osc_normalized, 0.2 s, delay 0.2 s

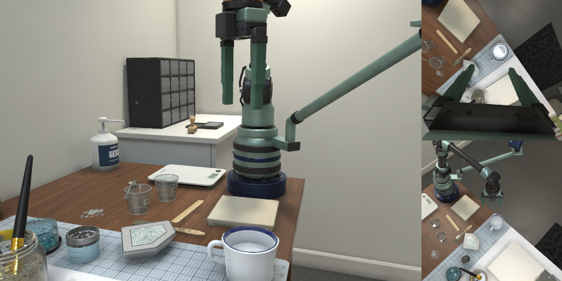R 251 317 301, 0 0 -100, 0 100 0, 80. Camera 549 801 350, -44 -88 -21, -89 45 0

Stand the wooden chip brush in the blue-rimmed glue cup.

[0.012, -0.061, -0.062, 0.000, 0.000, -0.083, 0.04]
